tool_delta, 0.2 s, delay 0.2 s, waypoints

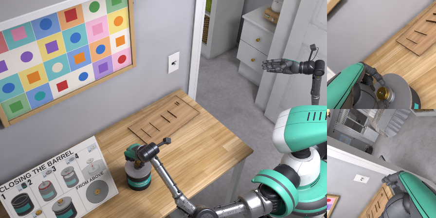R 539 1079 1336, -96 1 -26, -24 39 89, 96, tips 15 -12 123, 21 106 124, 4 106 125, -13 107 122, -28 104 102. L -93 1247 883, 0 100 1, 59 1 -80, 18, tips 10 -24 124, 19 -69 125, 7 -45 69, -10 -41 62, -21 -41 56. Base. Camera 1394, 1 72 69, 100 -1 0

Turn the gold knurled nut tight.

R500500500 L500500499500500500482t504484497i498517496m500500499r500500500l500500500 B500500500
